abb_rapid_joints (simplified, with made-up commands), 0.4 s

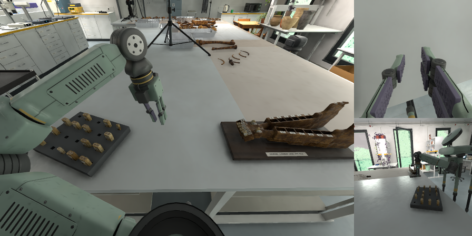R joints -77 104 62 114 56 100 -34, 594 65 124, 0 -20 -98, -23 -95 19, 26. Torso joints 617. Base. Head -1 43. Camera 239 -1 451, 73 -1 -68, -1 -100 0
MoveAbsJ [-77.0,104.0,62.1,114.4,56.3,100.2,-33.6], v10, fine, tool0;
g_MoveTo 26.2;
Set_torso [617.1];
Set_base [0.0,0.0,0.0];
Set_head [-0.5,43.0];

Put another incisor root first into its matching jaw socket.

MoveAbsJ [-83.0,107.3,68.1,106.8,63.1,102.8,-12.4], v300, fine, tool0;
